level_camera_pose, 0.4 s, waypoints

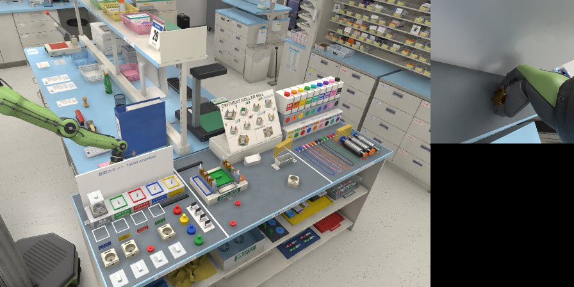R -470 1191 1221, -16 99 1, -1 1 -100, 41, tips 15 19 124, 23 75 126, 6 75 125, -10 40 66. Base. Camera 1209, 3 58 81, 100 -5 0
R383798555484599501499501400041t500500500i500500500m500500500r500500500 B500500500

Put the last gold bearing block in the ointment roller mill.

R383798555485599502499502400036t500505500i501496500m500496500
